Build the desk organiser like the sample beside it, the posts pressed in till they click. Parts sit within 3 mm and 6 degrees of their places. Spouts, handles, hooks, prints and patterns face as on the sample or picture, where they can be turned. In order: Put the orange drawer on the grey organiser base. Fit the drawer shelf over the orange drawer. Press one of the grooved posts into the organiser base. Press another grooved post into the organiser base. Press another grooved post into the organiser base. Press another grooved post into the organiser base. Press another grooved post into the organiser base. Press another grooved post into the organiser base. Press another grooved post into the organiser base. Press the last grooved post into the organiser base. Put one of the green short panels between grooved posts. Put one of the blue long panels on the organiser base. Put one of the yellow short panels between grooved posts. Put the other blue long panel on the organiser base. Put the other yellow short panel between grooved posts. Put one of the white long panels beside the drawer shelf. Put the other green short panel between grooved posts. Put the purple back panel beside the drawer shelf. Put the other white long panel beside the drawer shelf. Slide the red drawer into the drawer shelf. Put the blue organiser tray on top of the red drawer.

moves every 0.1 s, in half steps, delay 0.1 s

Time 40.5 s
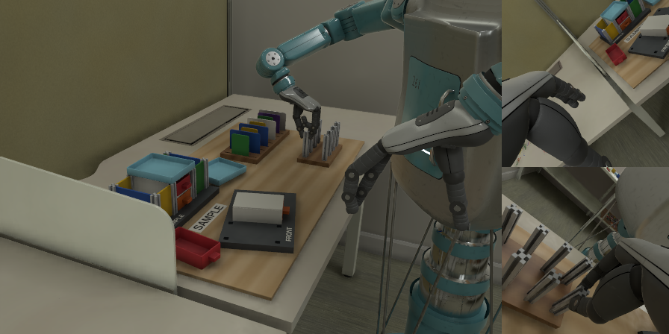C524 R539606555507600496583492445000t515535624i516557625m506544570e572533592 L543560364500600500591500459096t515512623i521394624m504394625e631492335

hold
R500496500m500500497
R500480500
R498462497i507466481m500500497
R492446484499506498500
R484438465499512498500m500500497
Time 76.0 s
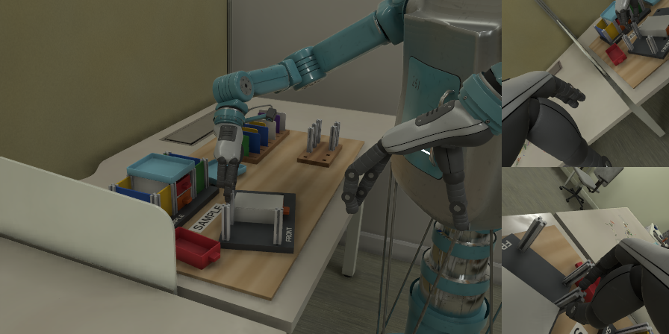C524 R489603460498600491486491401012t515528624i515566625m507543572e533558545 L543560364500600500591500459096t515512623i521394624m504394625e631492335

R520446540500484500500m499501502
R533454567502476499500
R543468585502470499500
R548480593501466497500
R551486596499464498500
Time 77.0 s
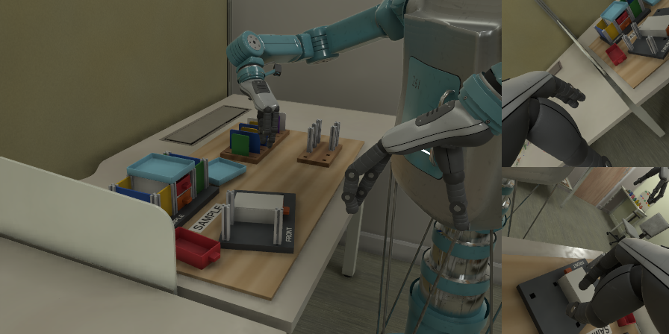C524 R510590500503600491536491407012t515528625i515566625m506544574e546548573 L543560364500600500591500459096t515512623i521394624m504394625e631492335

R552500598502464499500e541464547
R552502598502464499500
R549504597502464499500
R549504597502464499500
R552504598502464499500
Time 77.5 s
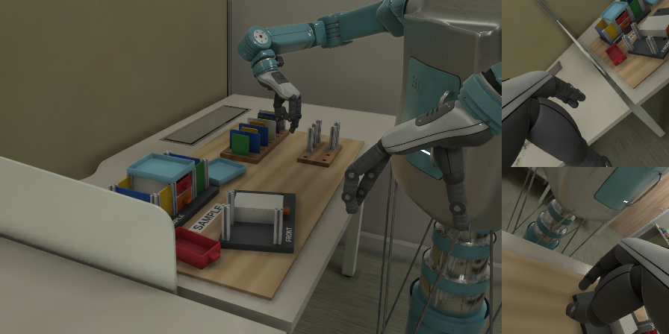C524 R523590526505600493563492423012t515528625i515566625m506544574e558539585 L543560364500600500591500459096t515512623i521394624m504394625e631492335

R552506598502464499500
R551508596502464499500
R551512596502464499500
R548516593502466499500
R542522580502472499500
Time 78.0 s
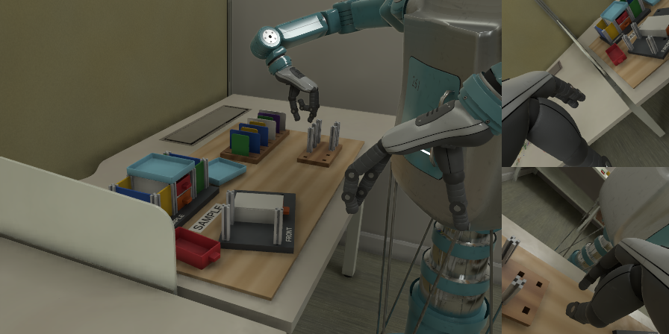C524 R537592552507600496585492448012t515528625i515566625m506544574e570529592 L543560364500600500591500459096t515512623i521394624m504394625e631492335

R533524562500478500500
R521526541500484500500
R511524524502490499500
R504514509
R501506502
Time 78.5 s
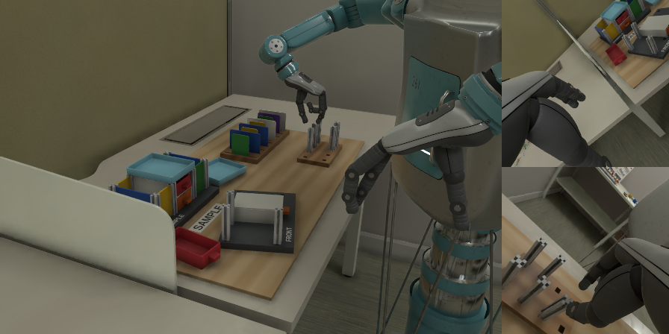C524 R543598564508600497592491461012t515528625i515566625m506544574e575525594 L543560364500600500591500459096t515512623i521394624m504394625e631492335

hold
hold
R499508498499502503500
R499518498
R502520499500502500500
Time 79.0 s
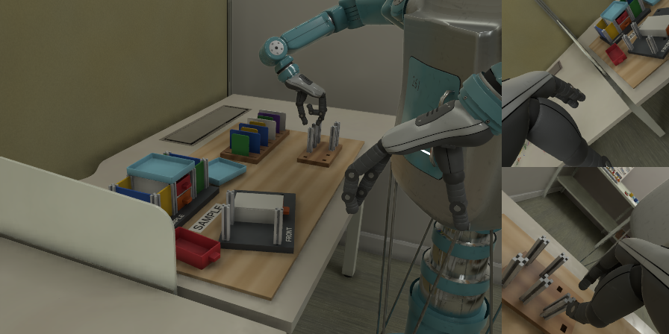C524 R543599564507600497592492461012t515528625i515566625m506544574e575525594 L543560364500600500591500459096t515512623i521394624m504394625e631492335

R502520499500502500500
R500520500
R500520500
R500516500
R500512500
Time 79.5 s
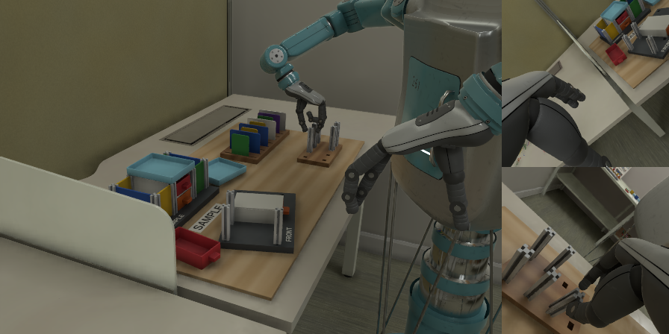C524 R543605564507600497591492460012t515528625i515566625m506544574e574528594 L543560364500600500591500459096t515512623i521394624m504394625e631492335

hold
hold
hold
Rt500506500i500495500
hold
Rt500506500
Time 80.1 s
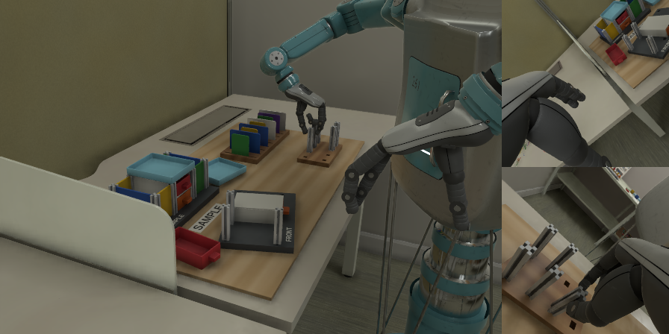C524 R543606564507600497591492460006t515532625i515563625m506544574e574528594 L543560364500600500591500459096t515512623i521394624m504394625e631492335

Rt500505500i501495500
Rt500501500i501497500
Rt501513496i502488496m500500499
Rt503525489i504477489m500500497
Rt504534482i506470483
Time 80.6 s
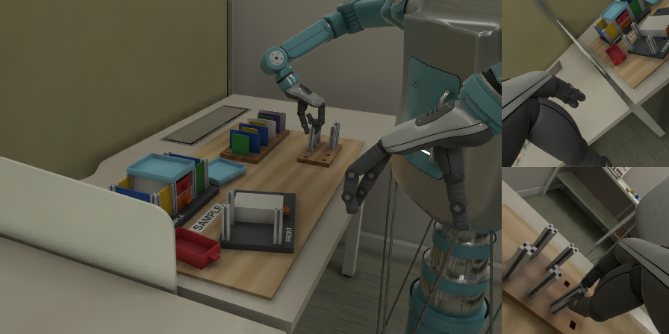C524 R543606564507600497591493460000t515536624i516557625m506544574e574528594 L543560364500600500591500459096t515512623i521394624m504394625e631492335

Rt504532483m500500497
Ri506470484m500500497
Rt505531484i506470484m500500497
Rm500500497
Rt504525489i505475488m500500497
R500490500t503518493i503482493m500500497
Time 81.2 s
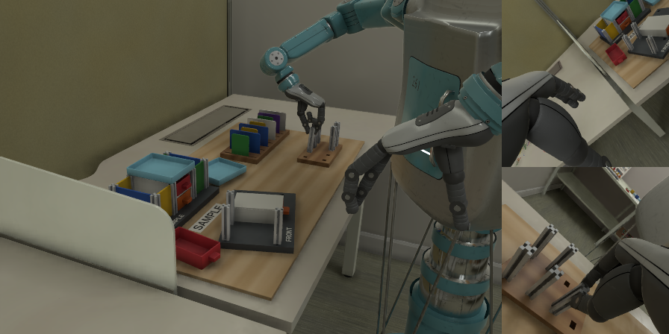C524 R543606564507600497591493460000t515538623i516557624m506544569e574528594 L543560364500600500591500459096t515512623i521394624m504394625e631492335

R500472500t503513495i502487495m500500497
R497452492m500500497
R493436478500498500500m500500497
R487434456499496498500
R481442433499496498500
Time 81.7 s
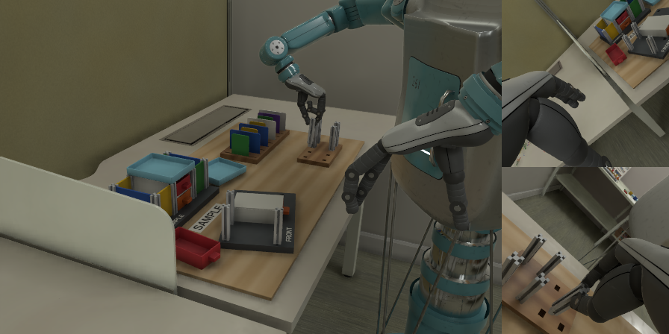C524 R542595561507600497592493461000t515537623i516557625m506545564e574525594 L543560364500600500591500459096t515512623i521394624m504394625e631492335

R476456415499494498500t503518493i503484493
R472468405499494498500t504521492i504480492e443548473
R471478401498494497500t504524490i504477490e431552462
R473484400498494497500t504517493i501483493m500501499
R473488400499494498500t503513495i497486494
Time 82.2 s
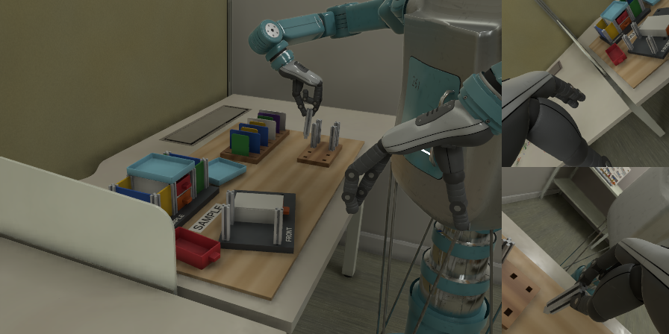C524 R536585540508600497593491465000t516538623i522557625m506544563e563534589 L543560364500600500591500459096t515512623i521394624m504394625e631492335

R470492399499494498500i499487494e424532441
R470496399499494498500t504514495i501487495e421514437
R472498398499494498500e425508432
R473498400497494499500e431512426
R471500401497492499500e433502422
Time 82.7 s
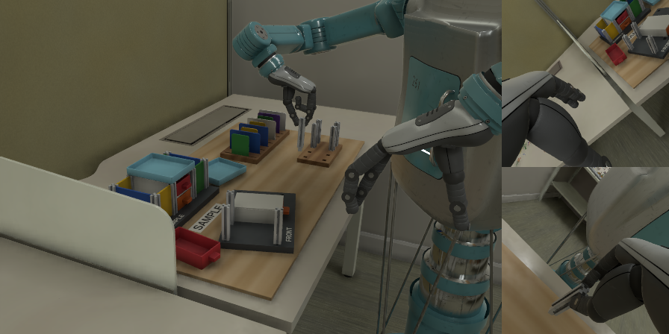C524 R529584513511599497595489471000t515537624i516557625m506545562e543542572 L543560364500600500591500459096t515512623i521394624m504394625e631492335

R470502399499494498500e437500417
R470502399499494498500t504516494i502486494e445506409
R473502400499494498500t505520492i503482492e455508405
R473504400497494499500t505523490i504479490e460504402
R473508400497494499500t506526488i505476488e468500399
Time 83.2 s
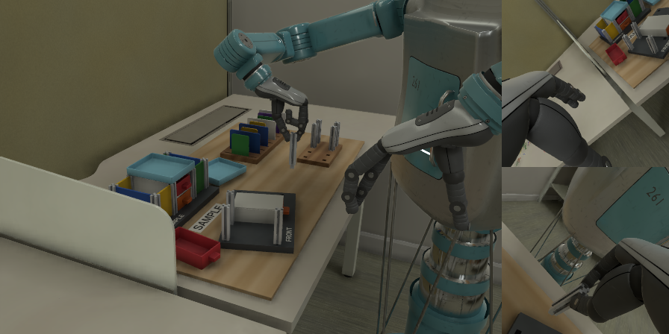C524 R521584484513599497597487477000t515537624i516557624m506545562e525544544 L543560364500600500591500459096t515512623i521394624m504394625e631492335

R470510399498494501500t506529486i505474486
R473518403500494500500t506532484i506471484
R476530408499494498500e486486394
R480544431e494490417
R488558467498498501500t507532484e505508453
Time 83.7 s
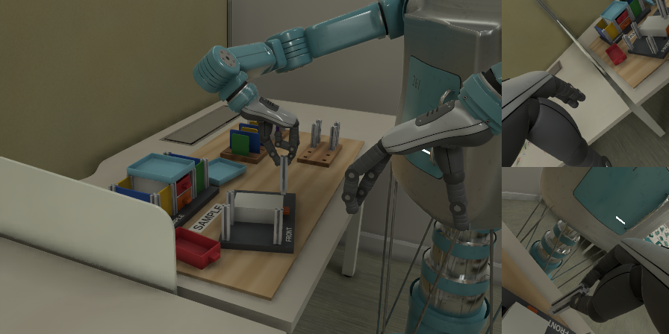C524 R515588461515599498597485483000t515538623i516557624m506545562e521542521 L543560364500600500591500459096t515512623i521394624m504394625e631492335

R497558492
R501546502499500503500t506529486i505473487
R500526500t506522490i504480491
R500510500t505515495i502487495m500500499
R500502500t505514495i502488495
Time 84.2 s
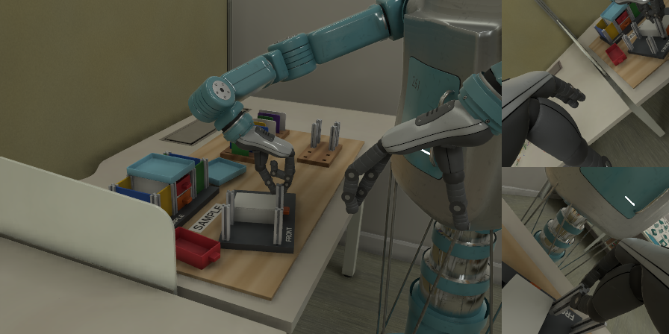C524 R513600456514599497598486484000t515538623i516557625m506545562e522546513 L543560364500600500591500459096t515512623i521394624m504394625e631492335

hold
Rm500500501
R501502502501498502500
R501508504502496503500
R502510506502496503500
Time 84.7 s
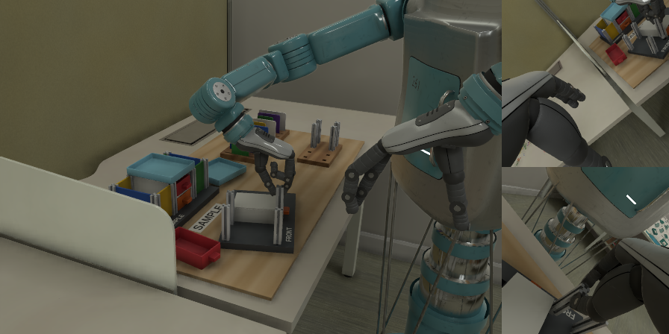C524 R513601457513599498598487484000t516537624i516557624m506545562e522546514 L543560364500600500591500459096t515512623i521394624m504394625e631492335

hold
R501504502
hold
R500506500
R500510500
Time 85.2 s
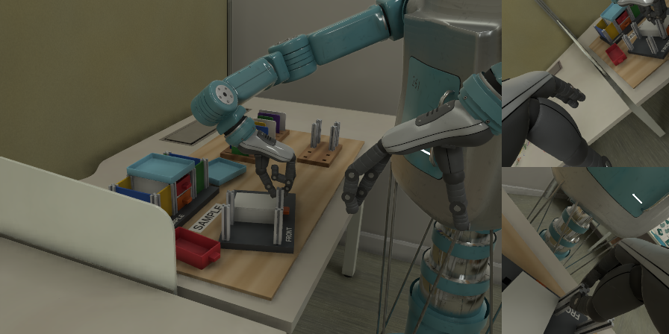C524 R514602457512599499598488486000t516537624i516557624m506545562e523546514 L543560364500600500591500459096t515512623i521394624m504394625e631492335

R500510500502498499500
R500506500
R500502500500500500500
hold
R500500500
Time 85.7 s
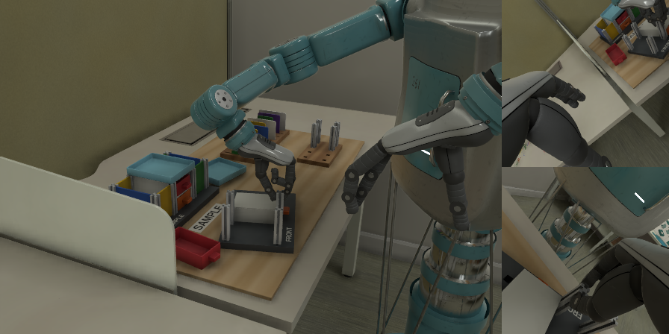C524 R514604457512599499598488486000t516537624i516557624m506545562e523547513 L543560364500600500591500459096t515512623i521394624m504394625e631492335

R500502500
R500508500
R500510500
R500512500
R500512500
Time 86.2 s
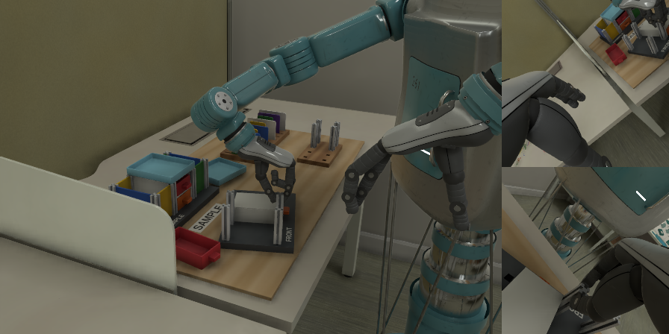C524 R514605457512599499598488486000t516537624i516557624m506545562e523547512 L543560364500600500591500459096t515512623i521394624m504394625e631492335

R500516500t505516494i502486494
R498520501t505519493i503482493
R499524503t506522490i504479491
R499528503t503526489i505476489
R499530503t503529486i505473486
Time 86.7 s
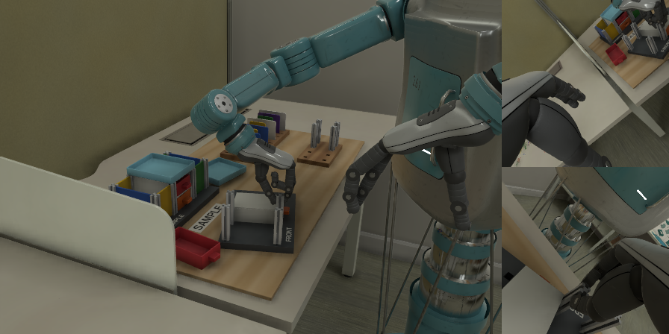C524 R514606457513599499598487486000t516538623i516557624m506545562e523548511 L543560364500600500591500459096t515512623i521394624m504394625e631492335

R498500501t504531484i506470484
hold
hold
hold
hold
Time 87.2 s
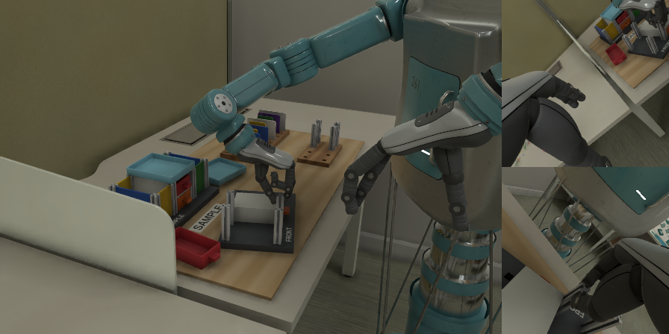C524 R514606457513599499598487486000t515539623i516557624m506545562e523548512 L543560364500600500591500459096t515512623i521394624m504394625e631492335

hold
Rt503521491i504479491
Rt501505498i501495498
Rt500499500i500501500
Rt500499500i500501500
Rt500498500i500502500
Rt500498500i500503500
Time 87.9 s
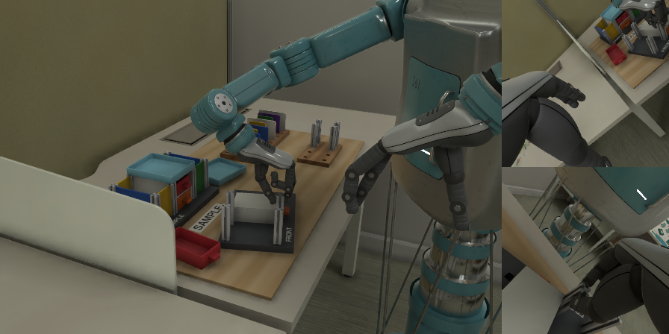C524 R514606457513599499598487486001t515536623i516559624m506546562e523548512 L543560364500600500591500459096t515512623i521394624m504394625e631492335

Rt500492500i500507500m500500502
Ri499510501m500498506
Rt500494501i499511502m500499504
Rt500497501i499512502m500499507
R504494499i499513503
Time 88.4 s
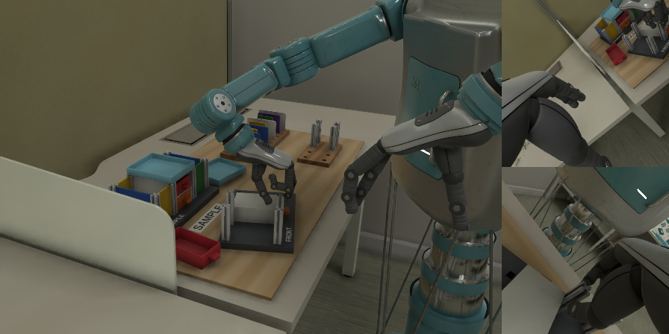C524 R513606457513599499598487486011t515529624i515566625m506544567e523548512 L543560364500600500591500459096t515512623i521394624m504394625e631492335

R502476499i500502500m500501504
R502456506i500495500m500500502
R506444527500502500500i500493499m500500502
R514446553500506500500
R523458581500510500500m500500502e500490607
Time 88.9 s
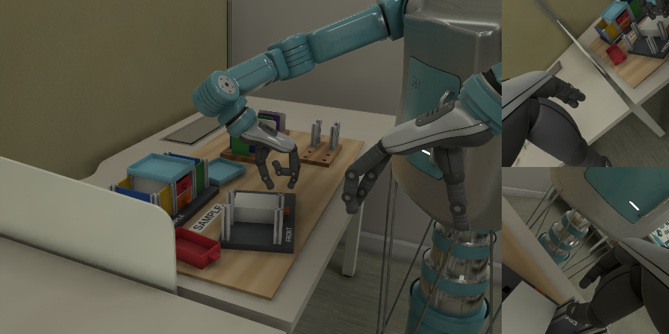C524 R515595463512599499598488484013t515528624i515567625m506544573e522545522 L543560364500600500591500459096t515512623i521394624m504394625e631492335

R527472597500510500500
R530482605500512500500i500499500
R532488608500512500500
R532492608500512500500
R531494610502512499500e550484606
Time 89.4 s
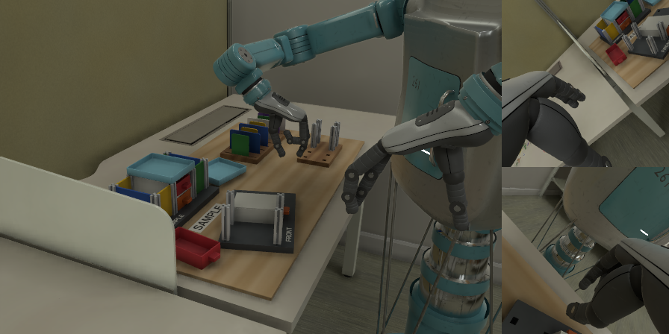C524 R523590490510599497596490474012t515528624i515566625m506544574e529544554 L543560364500600500591500459096t515512623i521394624m504394625e631492335

R530496608502510499500e556478600
R530498608502510499500e564476594
R531498607500512500500e572474589
R532500608500512500500e578468583
R531502610501512502500
